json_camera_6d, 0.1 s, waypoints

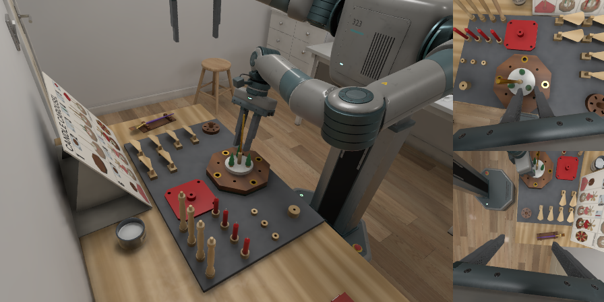R -99 -379 915, -5 78 62, -88 25 -40, 128. L 49 -21 880, -23 89 39, -73 -42 53, 30. Base. Camera 622, 6 -78 -62
{"right": {"position": [-0.099, -0.379, 0.915], "rotation": [0.468, 0.568, -0.677, -0.882, 0.253, -0.397], "gripper": 0.128}, "left": {"position": [0.049, -0.021, 0.880], "rotation": [-0.637, 0.164, -0.753, -0.735, -0.424, 0.529], "gripper": 0.030}, "base": [0.000, 0.000, 0.000]}

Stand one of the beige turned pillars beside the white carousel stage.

{"right": {"position": [-0.099, -0.379, 0.916], "rotation": [0.468, 0.568, -0.677, -0.882, 0.253, -0.398], "gripper": 0.128}, "left": {"position": [0.064, -0.091, 0.836], "rotation": [-0.636, 0.167, -0.753, -0.735, -0.427, 0.526], "gripper": 0.030}, "base": [0.000, 0.000, 0.000]}
